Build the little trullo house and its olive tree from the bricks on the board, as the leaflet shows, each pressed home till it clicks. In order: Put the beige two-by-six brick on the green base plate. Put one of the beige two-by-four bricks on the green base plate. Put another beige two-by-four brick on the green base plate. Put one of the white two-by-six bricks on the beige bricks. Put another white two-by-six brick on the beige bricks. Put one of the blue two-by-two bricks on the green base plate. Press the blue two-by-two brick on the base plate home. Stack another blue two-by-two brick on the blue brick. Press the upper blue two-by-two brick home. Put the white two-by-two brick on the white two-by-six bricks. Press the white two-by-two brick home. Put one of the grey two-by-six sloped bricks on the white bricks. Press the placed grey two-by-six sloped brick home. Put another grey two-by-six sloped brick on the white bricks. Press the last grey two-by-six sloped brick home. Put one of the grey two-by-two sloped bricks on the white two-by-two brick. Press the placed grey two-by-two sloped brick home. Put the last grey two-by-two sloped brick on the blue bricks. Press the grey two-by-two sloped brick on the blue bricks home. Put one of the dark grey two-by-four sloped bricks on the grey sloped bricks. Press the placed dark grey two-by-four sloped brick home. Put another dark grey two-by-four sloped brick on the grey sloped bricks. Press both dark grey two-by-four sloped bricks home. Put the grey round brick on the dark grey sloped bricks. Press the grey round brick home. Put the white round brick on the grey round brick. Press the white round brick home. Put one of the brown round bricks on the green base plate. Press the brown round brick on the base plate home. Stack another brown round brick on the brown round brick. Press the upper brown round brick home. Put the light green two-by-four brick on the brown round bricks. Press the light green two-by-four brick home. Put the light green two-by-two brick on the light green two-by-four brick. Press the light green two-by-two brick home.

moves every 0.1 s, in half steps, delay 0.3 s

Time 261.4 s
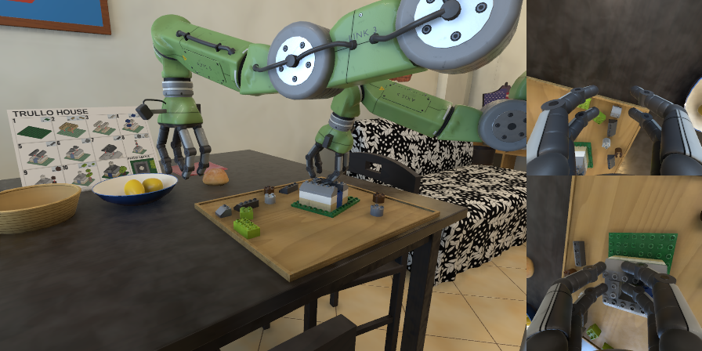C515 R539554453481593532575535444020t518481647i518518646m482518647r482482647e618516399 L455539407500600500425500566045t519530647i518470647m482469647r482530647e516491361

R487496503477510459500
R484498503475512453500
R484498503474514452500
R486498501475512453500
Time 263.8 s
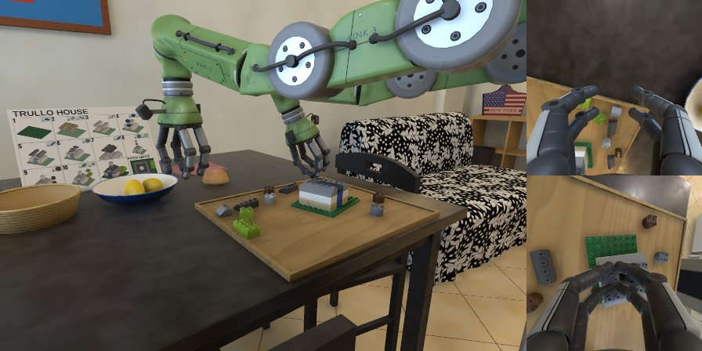C515 R535552453541591498565469431000t518492647i518508647m482508647r482492647e578491419 L455539407500600500425500566045t519530647i518470647m482469647r482530647e516491360

R504516499
R504522499m500499499r500498501
R503526497m500496498r500495502
R506530498500498497500m500491497r500492504
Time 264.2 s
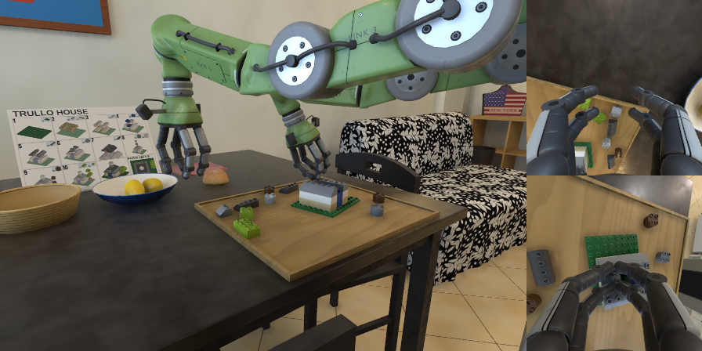C515 R535553453541591498565469431000t518492647i518508647m482510648r482494646e578493419 L455539407500600500425500566045t519530647i518470647m482469647r482530647e516490360

Rm500487496r500490505
R511524494500500497500m500486497r500489505
R511518494m500488498r500488505
R511512494
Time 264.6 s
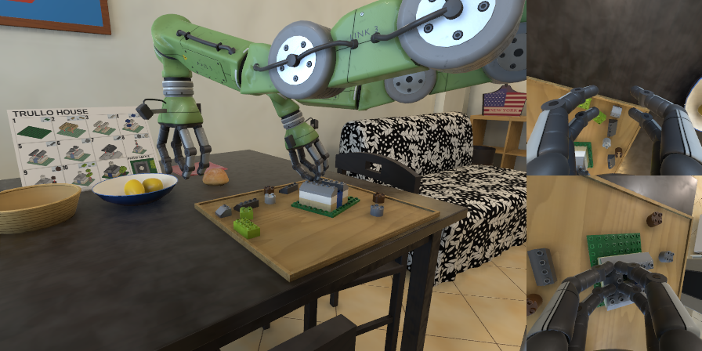C515 R535555454541591498566469431000t518492647i518508647m482513647r482495645e578494420 L456538406500600500425500566045t519530647i518470647m482469647r482530647e516490361

R509502495
R507492496
R506480498m500498499r500503499
R504466499m500499498r500511496
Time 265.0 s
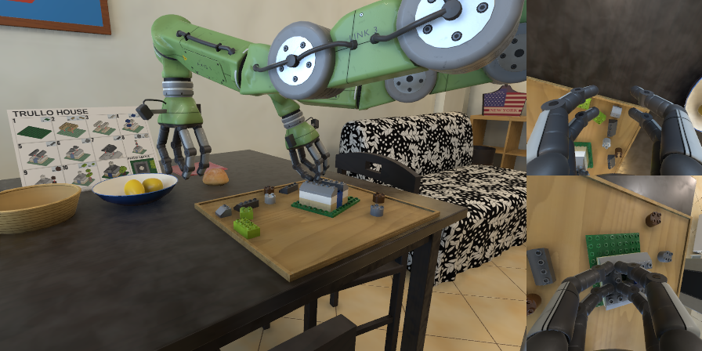C515 R535554453541591498566469431000t518492647i518508647m482510647r482491646e578494420 L456539407500600500425500566045t519530647i518470647m482469647r482530647e515491361

R504462499m500503500r500509497
R503466497r500503499
R502476499m500501501
R503484500r500499500
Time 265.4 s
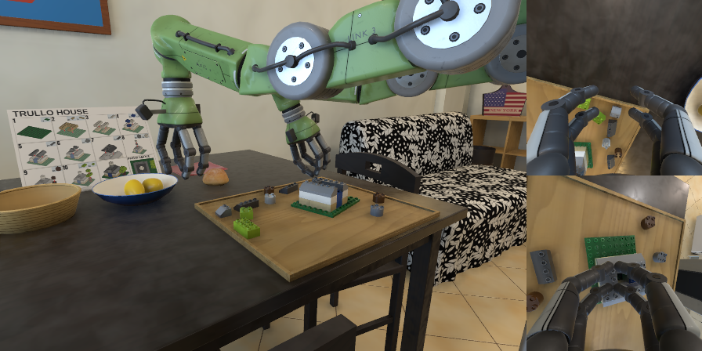C515 R536549453541591498566469431000t518492647i518508647m482507646r482493646e579489419 L455539407500600500425500566045t519530647i518470647m482469647r482530647e516491360

R503494500
hold
hold
hold
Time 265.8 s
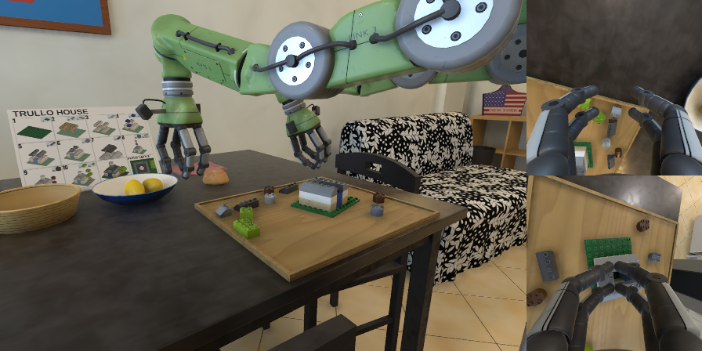C515 R536545453542591498566469431000t518492647i518508647m482508647r482492646e579486419 L455539407500600500425500566045t519530647i518470647m482469647r482530647e516490360

R503488500t500494500i500505500m500505500r500495500 L508504506500502503500m500501500r500499500
R499476506t500489500i500511500m500511500r500489500 L513510515498506504500
R488466523500502503500t500484500i500516500m500516500r500484500 L520516525495510504500
R480462545501504507500t500483500i500518500m500518500r500482500 L526522535492514506500
R489468563502504512500t500487500i500514500m500514500r500486500 L536528551490520510500
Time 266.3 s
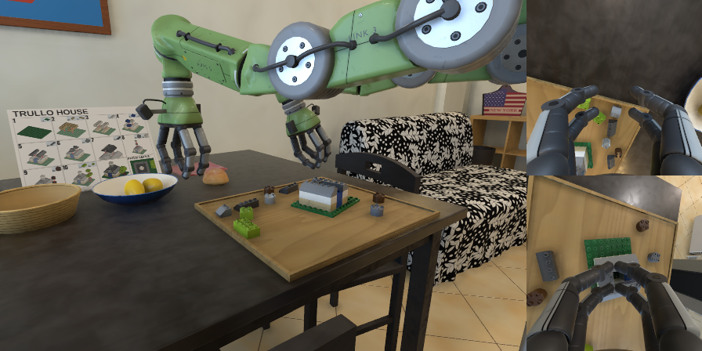C515 R536544453542591498566469431001t518491647i518509647m482509647r482491646e578485419 L456539407499600500425500566045t519530647i518470647m482469647r482530647e516491360

R514478574500506516500 L542530561490524513500
R561488569501508517500 L544532560490524513500
R605496559501508517500 L540536552492522512500
R627502551501508517500 L534538539493516511500
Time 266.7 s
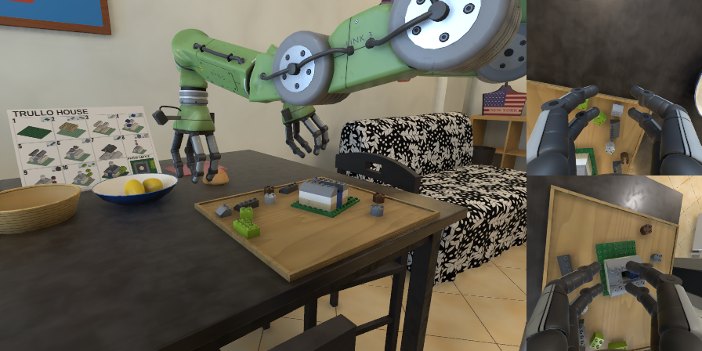C515 R532538461538593498565472430038t518472647i518527647m482527647r482473646e576481424 L461544415494600495432500573045t519530647i518470647m482470647r482530647e518493364

R626504552503510516500 L524540527496512508500
R618508553503510516500 L511536514
R614508554503510516500 L504530505
R611506554504510515500 L501522502
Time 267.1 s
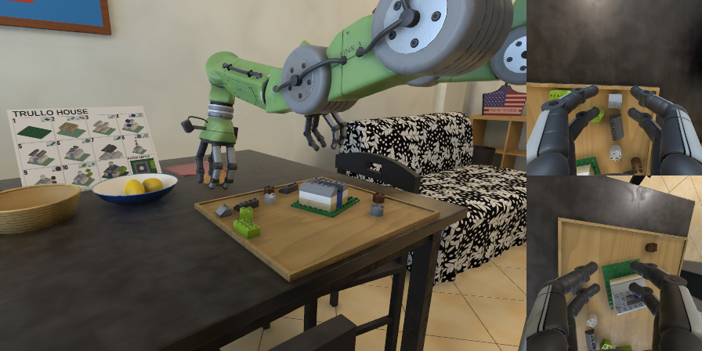C515 R550536475525597496564481426045t518469647i518530647m482530647r482470646e591486425 L468552426485598489444501583045t519530647i518470647m482470647r482530647e521496369

R608506553504510515500 L500514500
R597504550503510513500 L502508499
R581502542505508512500 L502506499
R560500536505508509500
